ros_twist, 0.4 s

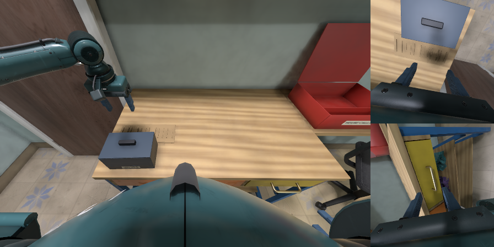R 147 -437 770, 84 1 -55, -55 2 -84, 51. L 471 238 971, 10 0 -100, 0 100 0, 73. Base. Head 0 49. Camera 107 0 1296, 66 0 -75, 0 -100 0

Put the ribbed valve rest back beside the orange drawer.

right_twist: {linear: {x: 0.000, y: 0.000, z: 0.000}, angular: {x: 0.00, y: 0.00, z: 0.00}}
right_gripper: {position: 0.051}
left_twist: {linear: {x: 0.033, y: -0.035, z: -0.105}, angular: {x: 0.00, y: 0.11, z: 0.00}}
left_gripper: {position: 0.073}
cmd_vel: {linear: {x: 0.000, y: 0.000}, angular: {z: 0.000}}
head: {pan: 0.00, tilt: 0.00}
